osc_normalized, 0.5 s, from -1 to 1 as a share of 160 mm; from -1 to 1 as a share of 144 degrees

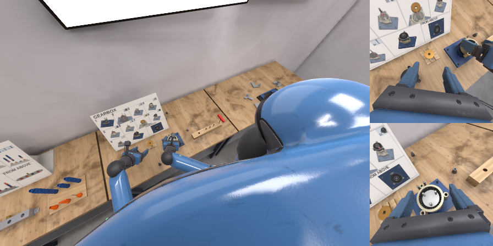R 431 -119 89, 67 -38 -64, -49 -87 0, 86. L 430 94 135, 49 -42 -77, -65 -76 0, 60. Base. Camera 90 -31 881, 45 -24 -86, -47 -88 0

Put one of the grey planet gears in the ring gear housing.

[0.114, -0.336, 0.179, 0.011, 0.021, 0.029, -0.07, 0.000, 0.000, 0.000, 0.000, 0.000, 0.000, -0.28, 0.000, 0.000, 0.000]
